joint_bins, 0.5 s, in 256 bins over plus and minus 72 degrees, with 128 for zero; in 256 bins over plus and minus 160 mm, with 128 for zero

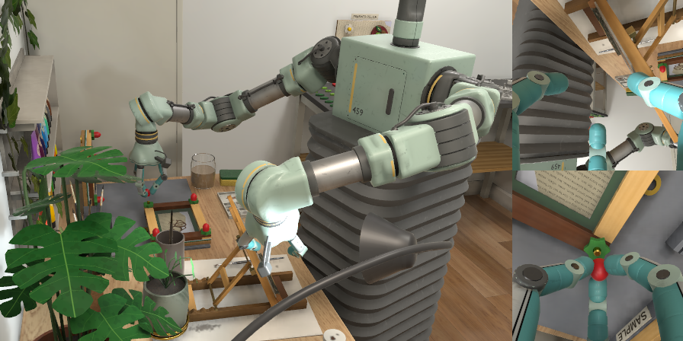R joints 38 42 -24 85 101 -136 85, 509 -411 84, 1 0 -100, 94 -34 1, 11, tips 0 -12 146, 13 8 146, -11 7 146. L joints 99 29 -119 64 -65 106 -26, 506 156 235, -49 -45 -75, 87 -35 -36, 61, tips 0 39 147, 33 -19 146, -33 -19 146. Torso joints 402. Base. Camera 1058 807 763, -55 -72 -42, -81 58 6

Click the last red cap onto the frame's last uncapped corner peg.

128 128 128 128 128 128 128 32 128 128 128 128 128 128 128 128 128 128 128 128 128 128 128 128 110 128 128 128 128 128 128 128 128 128 128 128 128 128
